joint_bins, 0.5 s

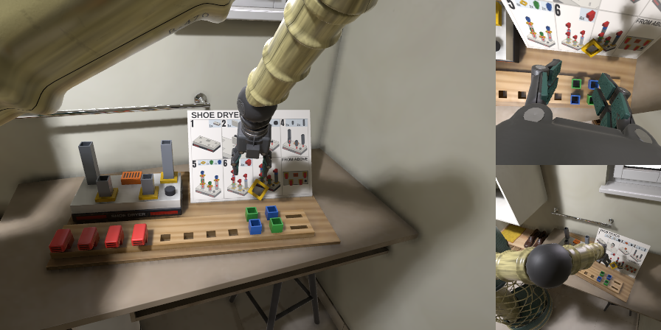R joints 134 44 16 110 -83 -26 32, 762 -365 208, 37 12 -92, 30 -95 -1, 66. Torso joints 713. Camera 72 -561 633, 83 24 -51, 32 -95 6

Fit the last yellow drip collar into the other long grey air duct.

122 129 129 124 125 128 129 150 129
